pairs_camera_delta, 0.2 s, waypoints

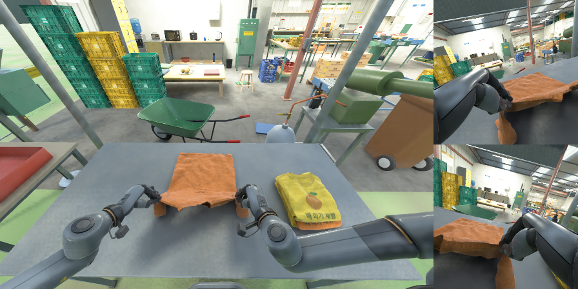R 86 199 555, -39 33 86, 20 -88 43, 0, tips 15 38 123, 24 48 124, 6 50 126, -13 48 121. L -230 206 556, 47 40 79, 2 89 -46, 0, tips 14 -39 124, 24 -48 124, 6 -51 125, -13 -47 121. Base. Head 0 42. Camera 671, 0 -74 -67

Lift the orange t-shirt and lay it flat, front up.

R: position x=+0 y=+34 z=-2 rotation rx=-1.0 ry=+0.6 rz=-2.2 thumb thumb_x=+8 thumb_y=+40 thumb_z=-22 index index_x=-2 index_y=-21 index_z=-12 middle middle_x=+0 middle_y=-15 middle_z=-9 ring ring_x=+0 ring_y=+0 ring_z=+0 | L: position x=+0 y=+34 z=-2 rotation rx=-0.5 ry=-1.7 rz=+1.9 thumb thumb_x=+10 thumb_y=-42 thumb_z=-24 index index_x=-2 index_y=+24 index_z=-13 middle middle_x=+0 middle_y=+15 middle_z=-8 ring ring_x=+0 ring_y=+0 ring_z=+0 | base forward=+0 left=+0 turn_left=+0.0
